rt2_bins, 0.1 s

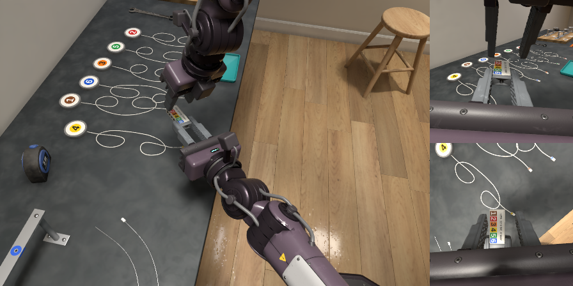R 575 -341 164, 35 -17 -92, -73 -67 -15, 40. L 560 -301 133, 61 -79 -5, -79 -60 -15, 25. Camera 485 140 649, 2 -61 -79, -100 -7 4

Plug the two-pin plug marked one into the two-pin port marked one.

0 132 116 124 128 131 140 161 128 128 128 105 158 128 254
